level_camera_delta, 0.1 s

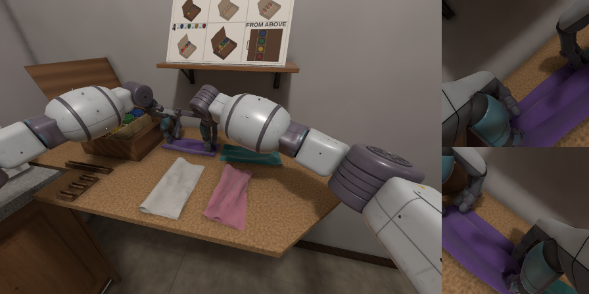R -49 391 657, 0 100 0, 14 0 99, 26, tips 21 35 154, 30 81 155, 6 81 154. L -228 389 730, 0 100 0, -45 0 -89, 27, tips 22 -34 153, 29 -81 154, 6 -81 154. Base. Head 10 32. Camera 1327, 0 52 85, 100 0 0

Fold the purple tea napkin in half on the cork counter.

R500500499500500500497t500503500i500497500m500498500 L500500499500500500498t500497500i500500500m500502500 B500500500 E499500
